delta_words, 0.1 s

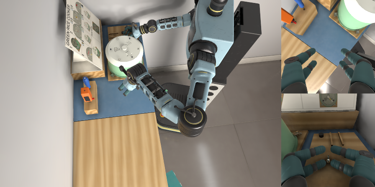R -101 1165 1005, -91 41 -8, -9 0 100, 9, tips 19 -13 109, 19 13 109, -19 13 109, -19 -13 109. L -40 962 494, -18 97 19, 72 0 69, 62, tips 19 39 131, 19 -39 131, -19 -39 131, -19 39 131. Base. Camera 1971, 2 90 43, 100 -2 0

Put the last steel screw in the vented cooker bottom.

R down 1 tipaway 0 close 8t500505500i500495500m500495500r500505500 L right 0t500500500i500500500m500499500r500501500 B500500500
